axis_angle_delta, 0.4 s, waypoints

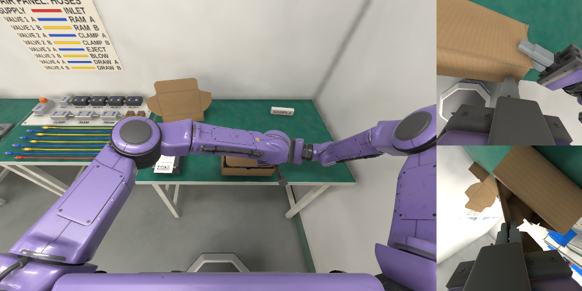R 554 -221 128, 33 90 -27, -61 -1 -79, 7. L 476 -200 140, 34 -23 -91, -1 -97 24, 0. Base. Head 0 52. Camera 125 -1 696, 62 0 -79, 0 -100 0

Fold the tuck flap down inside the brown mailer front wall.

right position: -0.1 0.1 -0.1; rotation: 0.34 -0.94 -0.03 2.8; gripper: 0.0
left position: 1.7 0.2 -2.5; rotation: -0.03 -1.00 0.07 1.0; gripper: 0.0
base: 0.0 0.0 0.0
head: -0.1 -0.1
